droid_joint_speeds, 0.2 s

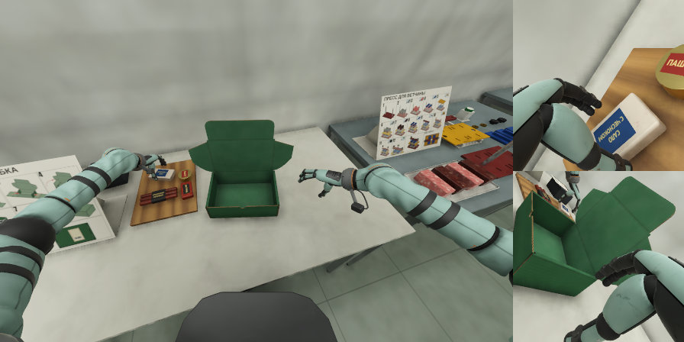R joints 28 63 -32 112 94 -42 -10, 469 -186 940, 20 28 -94, 54 77 34, 70, tips 12 -3 105, 18 80 106, 3 81 105. L joints 45 54 -40 59 77 -46 16, 625 423 852, 6 -1 -100, -100 6 -6, 69, tips 12 2 105, 18 -80 106, 3 -80 105. Torso joints 283. Base. Head 0 43. Camera 120 0 1409, 67 0 -74, 0 -100 0

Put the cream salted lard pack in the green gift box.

[0.00, 0.00, 0.00, 0.00, 0.00, 0.00, 0.00, 0.13, 0.000, 0.000, 0.000, 0.000, 0.000, 0.000, 0.000, 0.000, 0.000, -0.03, -0.11, -0.01, -0.15, -0.02, 0.12, -0.14, 0.33, 0.000, -0.043, 0.000, 0.002, 0.045, 0.000, 0.000, 0.044, 0.000, 0.000, 0.000, 0.000, 0.00, 0.00, 0.00]
